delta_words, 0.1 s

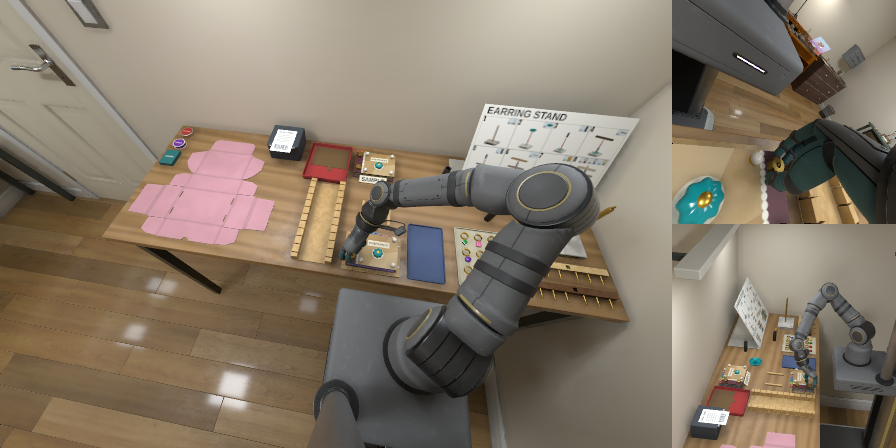R 49 668 284, 0 100 0, -77 0 -64, 20, tips 12 23 105, 19 55 106, 4 55 106. Base. Head 9 60. Camera 709, 0 86 50, 100 0 0

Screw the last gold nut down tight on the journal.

R right 1 ccw 36 open 8t500495500i500504500m500504500 B500500500
